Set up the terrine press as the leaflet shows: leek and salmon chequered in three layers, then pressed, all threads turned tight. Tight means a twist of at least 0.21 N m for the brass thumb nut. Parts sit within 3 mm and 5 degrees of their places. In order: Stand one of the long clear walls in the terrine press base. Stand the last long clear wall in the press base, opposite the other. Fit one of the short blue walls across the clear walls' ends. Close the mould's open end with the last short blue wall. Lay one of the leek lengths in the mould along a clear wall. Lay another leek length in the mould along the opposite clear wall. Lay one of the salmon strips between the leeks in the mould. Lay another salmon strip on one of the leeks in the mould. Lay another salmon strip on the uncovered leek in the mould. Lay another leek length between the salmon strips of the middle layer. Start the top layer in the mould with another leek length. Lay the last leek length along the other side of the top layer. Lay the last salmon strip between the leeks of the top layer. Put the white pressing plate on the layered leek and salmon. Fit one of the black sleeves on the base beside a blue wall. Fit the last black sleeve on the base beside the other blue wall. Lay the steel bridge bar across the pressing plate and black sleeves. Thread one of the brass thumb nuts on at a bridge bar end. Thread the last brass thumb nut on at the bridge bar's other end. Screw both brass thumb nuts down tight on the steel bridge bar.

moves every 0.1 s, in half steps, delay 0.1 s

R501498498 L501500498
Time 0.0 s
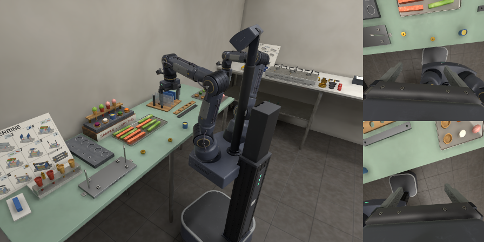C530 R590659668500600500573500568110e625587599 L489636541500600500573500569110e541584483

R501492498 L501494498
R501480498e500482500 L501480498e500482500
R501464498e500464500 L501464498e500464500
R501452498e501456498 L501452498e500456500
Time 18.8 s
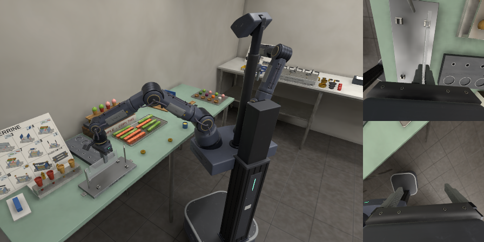C530 R638645659500600500591500542110e650574583 L403702487502600502419500558005e470605495

L503506499
L503504499
L501500496
L501502496497500501500
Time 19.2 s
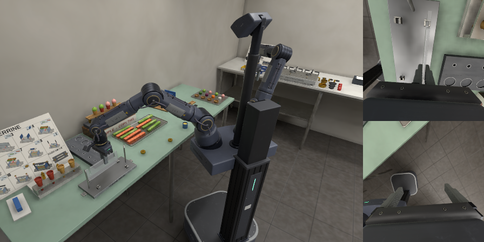C530 R638645659500600500591500542110e650574583 L403703487502600502419500558005e469606495

L503506499e499502496
L503508499497500503500e499502496
L503508499
L503508499
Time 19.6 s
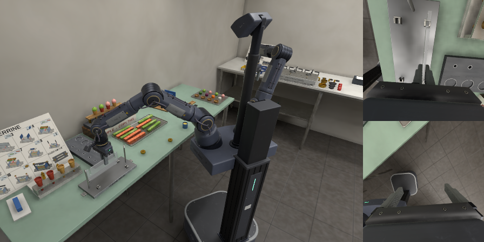C530 R638645659500600500591500542110e650574583 L403705487500600500418500558005e469605495

L501510498
hold
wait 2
L503498499
L503484499
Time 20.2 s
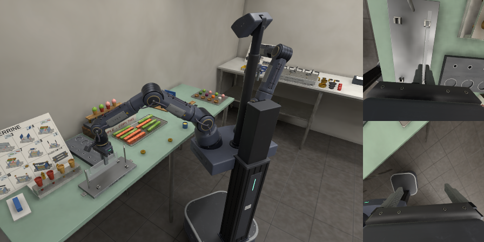C530 R638645659500600500591500542110e650574583 L403705487500600500418500558005e470605495

L501468498
L501454498
L503452499
L502452501
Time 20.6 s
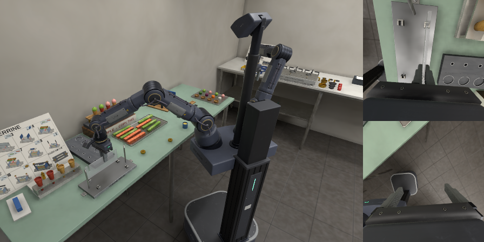C530 R638645659500600500591500542110e650574583 L403697487500600500418500558005e472602496

L502456501
L502456501
L503462499
L503468499
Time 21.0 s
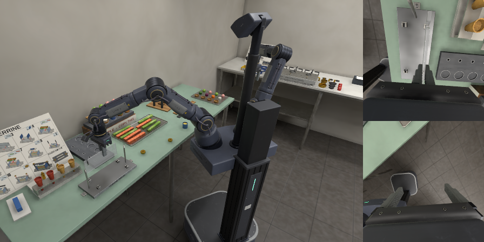C530 R638645659500600500591500542110e650574583 L403689487500600500418500558005e474599497

L503482499
hold
hold
hold
L506496506
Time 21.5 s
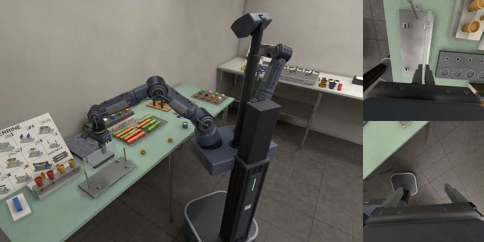C530 R638645659500600500591500542110e650574583 L403686487500600500418500558005e475598497

L514494515
L520492528
L527490534
L524492529498500499500
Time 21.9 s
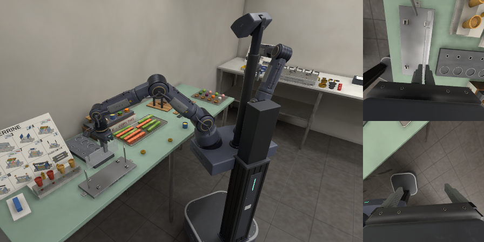C530 R638645659500600500591500542110e650574583 L405685490500600500418500558005e477595498

L516494520
hold
hold
L503498499
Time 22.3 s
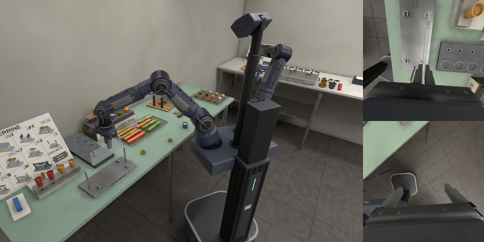C530 R638645659500600500591500542110e650574583 L409684495500600499418501558005e479592501

hold
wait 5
L498506493
L494518485502500501500
L487536477
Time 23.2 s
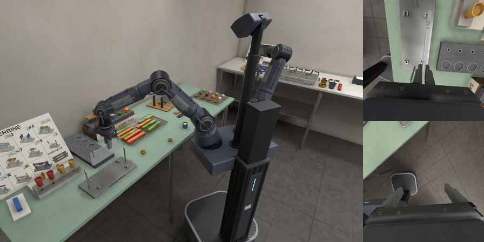C530 R638645659500600500591500542110e650574583 L409685495500600499418501558005e479593500

L479548468502500501500e471540473
L479554468503500499500
L485548474
L494534487502500501500
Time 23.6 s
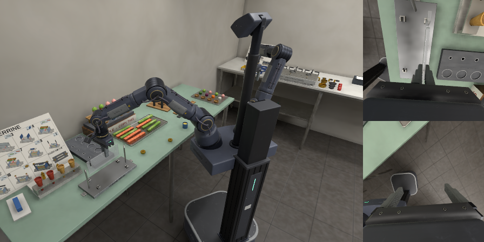C530 R638645659500600500591500542110e650574583 L404697488502600502418500558005e472602495

L500524494
L501514498
L503508499
L503504499
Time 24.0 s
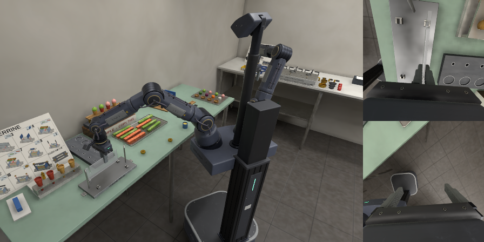C530 R638645659500600500591500542110e650574583 L403702487501600502418500558005e470605494

L503506499
L501504498
L499502497
L501502498497500501500
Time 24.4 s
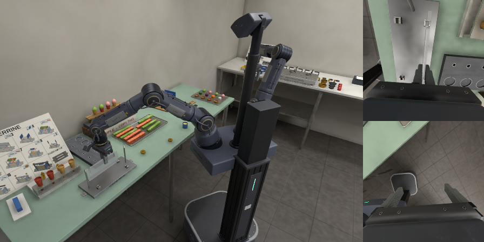C530 R638645659500600500591500542110e650574583 L403703487501600502418500558005e470606494

L503506499497500503500
L503508499497500503500
L503508499
L503508499499500502500
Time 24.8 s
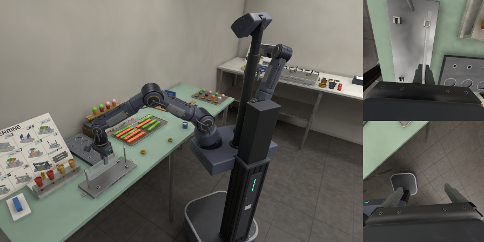C530 R638645659500600500591500542110e650574583 L403705487500600500418500558005e469605495

L503510499
hold
hold
L503498499
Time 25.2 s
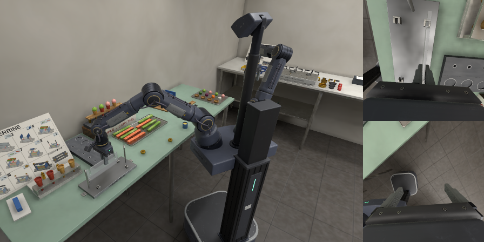C530 R638645659500600500591500542110e650574583 L403705487499600501418499558005e470605495

L503484499
L501466498
L501454498
L501452498
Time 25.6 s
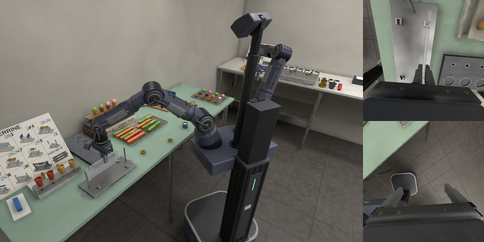C530 R638645659500600500591500542110e650574583 L403699487499600500418499558005e471602495

L502454501
L502456501
L502456501
L503460499
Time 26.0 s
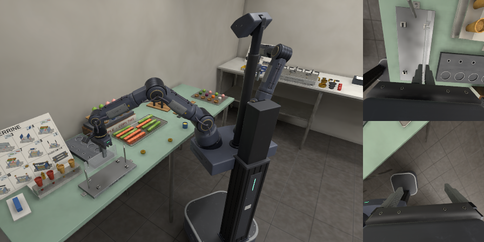C530 R638645659500600500591500542110e650574583 L403690487499600500418499558005e474599497

L503468499
L503482499
hold
hold
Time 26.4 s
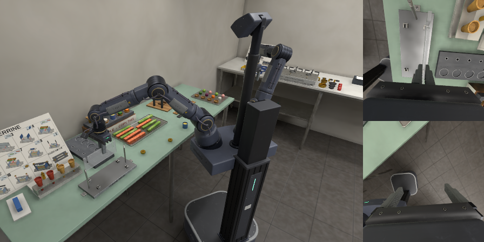C530 R638645659500600500591500542110e650574583 L403686487499600500418499558005e475597497

hold
L506496506
L514494515
L523492527498500499500
L527492532
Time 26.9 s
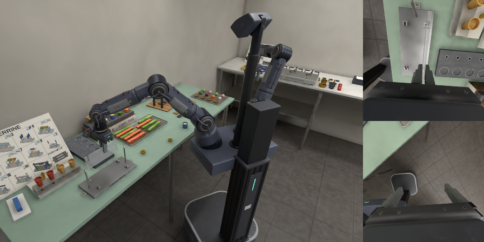C530 R638645659500600500591500542110e650574583 L406685490500600500418500558005e477595499

L524492529501500498500
L516494520
L508496509
hold
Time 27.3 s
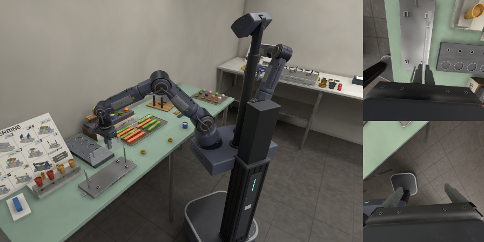C530 R638645659500600500591500542110e650574583 L409684495500600500418500558005e479592501

L503498499
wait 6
L498506493
L494518485
L487536477e479528480
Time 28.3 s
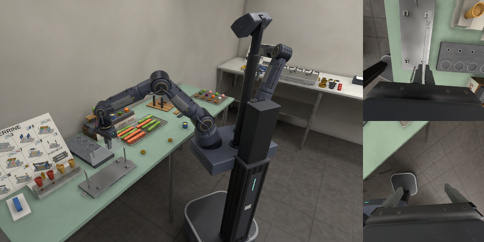C530 R638645659500600500591500542110e650574583 L408686494501600500418500558005e478594500

L479548468502500501500
L481554468503500499500
L485548476503500499500
L492536487
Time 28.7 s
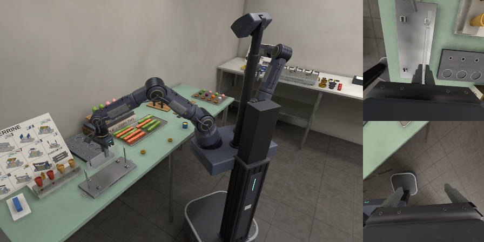C530 R638645659500600500591500542110e650574583 L404696488502600501418501558005e471602495

L498524493
L503512497
L503506499
L503506499
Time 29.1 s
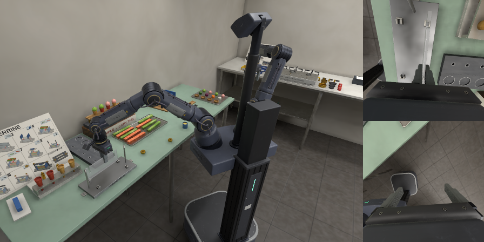C530 R638645659500600500591500542110e650574583 L403702487502600502418500558005e470605495

L503506499
L501504498
L501502496
L501504498497500501500
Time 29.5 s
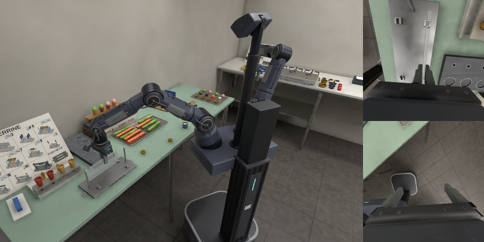C530 R638645659500600500591500542110e650574583 L403703487502600502418500558005e469606494

L501508498497500503500
L503508499497500503500
L503508499497500503500
L501508498
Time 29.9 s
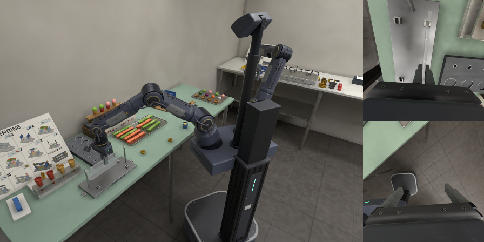C530 R638645659500600500591500542110e650574583 L403705487500600500418500558005e469605495

hold
L501510498
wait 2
L503498499
L503484499
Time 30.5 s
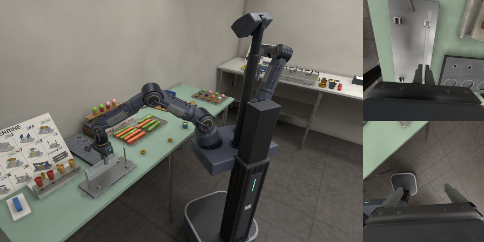C530 R638645659500600500591500542110e650574583 L403705487500600500418500558005e469605495

L501466498
L501454498
L503452499
L502454501
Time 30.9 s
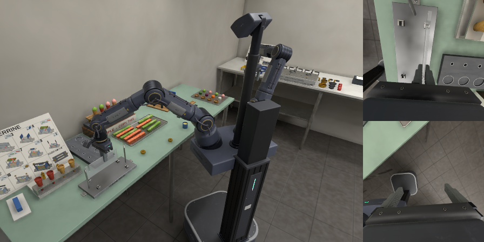C530 R638645659500600500591500542110e650574583 L403697487500600499418500558005e472601496

L503454499
L503456499
L503462499
L502468501
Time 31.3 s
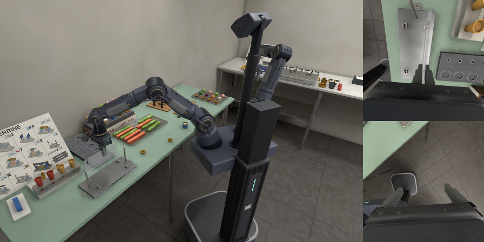C530 R638645659500600500591500542110e650574583 L403689487500600499418500558005e474599497

L502482501
hold
hold
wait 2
L503510499
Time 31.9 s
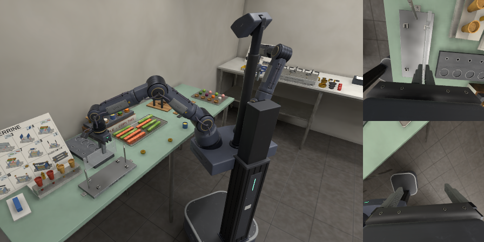C530 R638645659500600500591500542110e650574583 L403686487500600500418500558005e475597498

L503528499503500499500
L503546499505500497500
L503556499e482528484
L502546501
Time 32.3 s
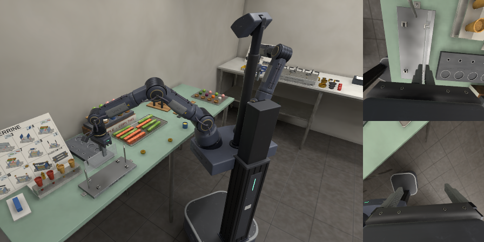C530 R638645659500600500591500542110e650574583 L403694487501600502418500558005e472602495

L504532501
L504518499
L503508499
L501504498
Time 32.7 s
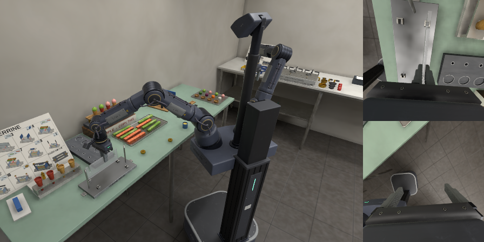C530 R638645659500600500591500542110e650574583 L403700487501600502418500558005e471604495

L501504498
L501504498
L501502496
L501504498
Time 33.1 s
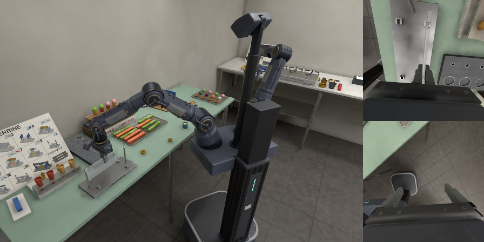C530 R638645659500600500591500542110e650574583 L403702487501600502418500558005e470605495

L503506499497500501500
L503510499497500503500
L502508501
L503506499
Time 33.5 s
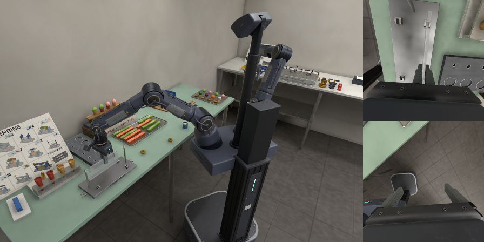C530 R638645659500600500591500542110e650574583 L403704487500600501418500558005e470605495

L503504499
hold
hold
L503500499500500500514
hold
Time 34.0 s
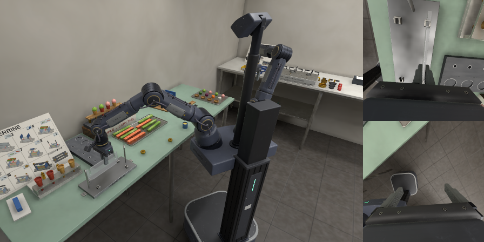C530 R638645659500600500591500542110e650574583 L403705487500600500418500558005e470605495

hold
hold
hold
hold
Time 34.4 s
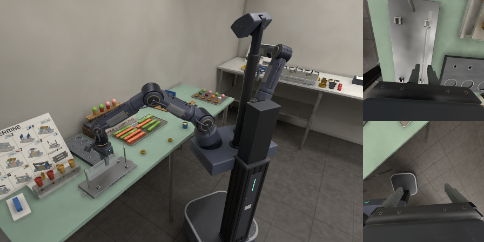C530 R638645659500600500591500542110e650574583 L403705487500600500418500558019e470605495

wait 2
L502486501
L502470501
L502446501500502500500
L504430501500506500500
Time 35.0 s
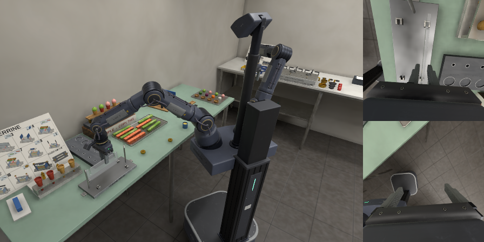C530 R638645659500600500591500542110e650574583 L403699487500600500419500558019e471602496

L509438505500518500500
L513456506500528500520
L514470509500534500500
L514476509500534500500
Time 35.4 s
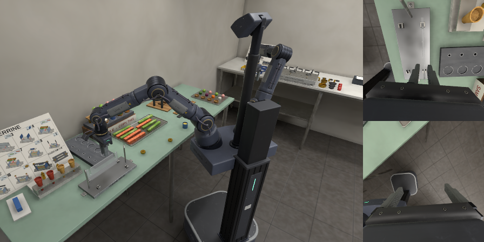C530 R638645659500600500591500542110e650574583 L405688489500600500431500573019e476597497

L515478507500532500500
L515480507500534500500
L514480509500534500500
L514480509500532500500
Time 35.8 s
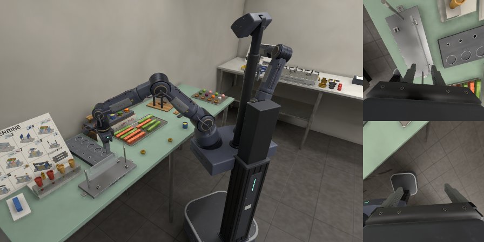C530 R638645659500600500591500542110e650574583 L408684491500600500452500588039e479593497

L512480508500530500500e515490494
L511482506500528500500
L509488503500520500500
L506492502500510500500
